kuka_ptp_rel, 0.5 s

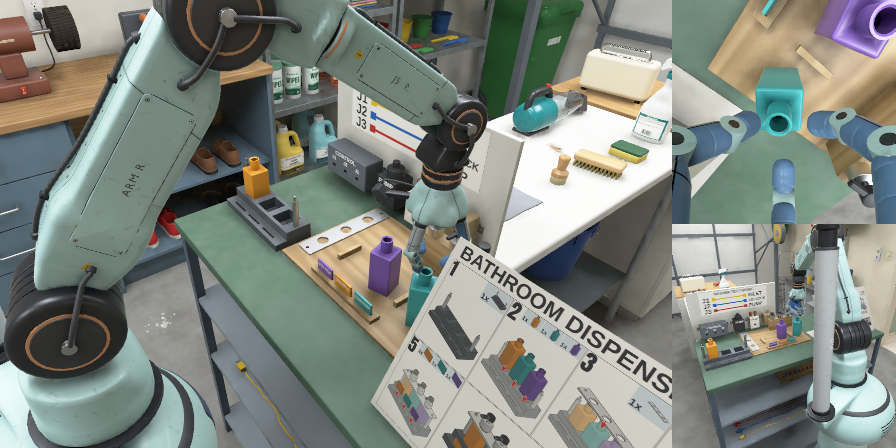R joints 26 26 95 2 56 -22, 465 -220 158, 0 0 -100, 100 -8 0, 39, tips 0 -28 146, 24 14 146, -23 13 146. Torso joints 319. Base. Camera -121 -491 679, 63 51 -59, 63 -78 1

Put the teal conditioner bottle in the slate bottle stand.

PTP_REL {A1 0.29, A2 1.82, A3 1.77, A4 0.16, A5 -3.58, A6 1.01}
GRIP(39.0)
